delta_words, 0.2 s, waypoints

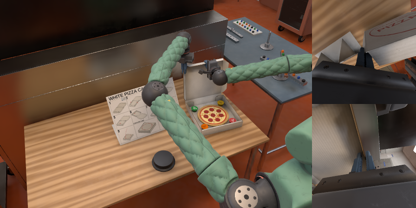R 255 892 1390, -22 15 96, -4 -99 15, 12. L 119 924 1363, 2 100 -9, 93 -5 -35, 2. Base. Camera 2023, -4 65 76, 100 6 0

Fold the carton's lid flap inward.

R right 0 tipaway 1 open 40 L right 0 ccw 1 close 1 B500500500
